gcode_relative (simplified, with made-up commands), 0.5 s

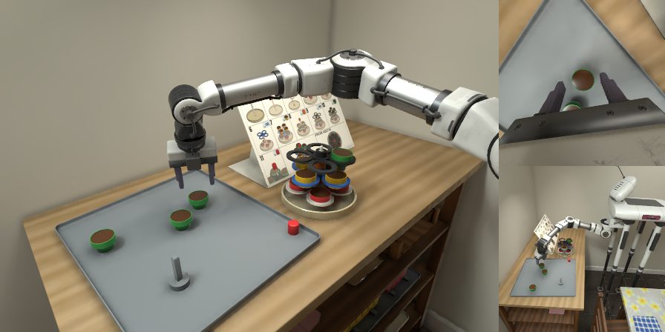R 821 266 79, 23 -13 -96, -49 -87 0, 66. Base. Camera 179 615 482, 69 -56 -46, -65 -76 -4

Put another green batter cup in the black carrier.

G91 G1 X-2.4 Y1.8 Z-23.4
